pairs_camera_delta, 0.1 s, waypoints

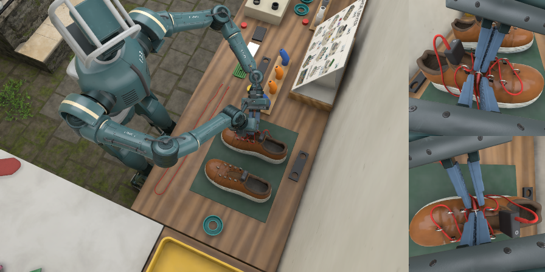R 195 -17 1429, 44 29 85, 87 8 -48, 2. L 212 -41 1453, -4 100 8, -88 -8 47, 13. Base. Camera 1392, -2 -43 -90

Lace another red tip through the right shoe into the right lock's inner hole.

R: position x=+0 y=+0 z=+0 rotation rx=+0.1 ry=+0.7 rz=-0.3 grip=+1 | L: position x=-1 y=+0 z=+0 rotation rx=+0.1 ry=+0.2 rz=-0.6 grip=+1 | base forward=+0 left=+0 turn_left=+0.0
